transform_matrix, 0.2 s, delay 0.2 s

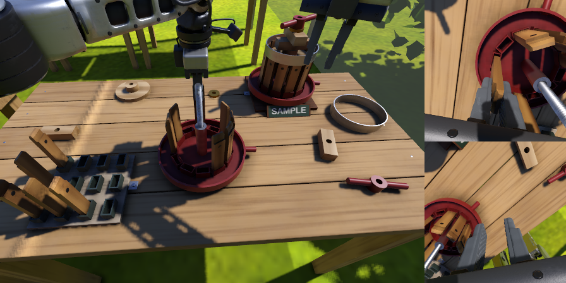R 459 -219 288, -1 0 -100, -49 -87 0, 25. L 537 5 167, 0 0 -100, -100 0 0, 11. Base. Head -3 49. Camera 118 -5 466, 65 -4 -76, -6 -100 0
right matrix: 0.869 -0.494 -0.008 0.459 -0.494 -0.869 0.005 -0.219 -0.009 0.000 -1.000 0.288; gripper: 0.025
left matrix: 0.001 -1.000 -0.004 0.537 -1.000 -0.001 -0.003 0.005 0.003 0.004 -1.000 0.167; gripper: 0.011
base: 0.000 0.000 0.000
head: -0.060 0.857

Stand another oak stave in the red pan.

right matrix: 0.869 -0.494 -0.008 0.458 -0.494 -0.869 0.005 -0.220 -0.009 0.000 -1.000 0.288
left matrix: 0.000 -1.000 -0.002 0.537 -1.000 0.000 -0.003 0.004 0.003 0.002 -1.000 0.141; gripper: 0.000
head: -0.062 0.856
